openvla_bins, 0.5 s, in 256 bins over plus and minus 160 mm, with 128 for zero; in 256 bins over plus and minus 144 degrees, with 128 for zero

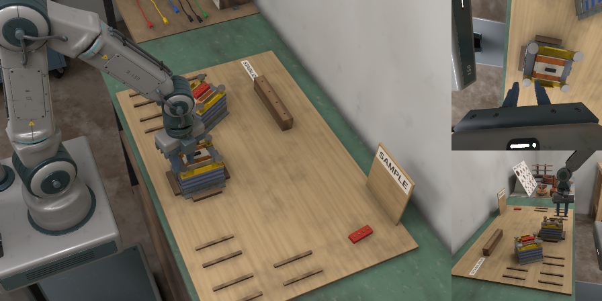R -105 29 1303, 0 65 76, 80 -46 39, 32. Base. Camera 1138, -1 -66 -76

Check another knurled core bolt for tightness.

128 135 136 128 128 128 75 128 128 128
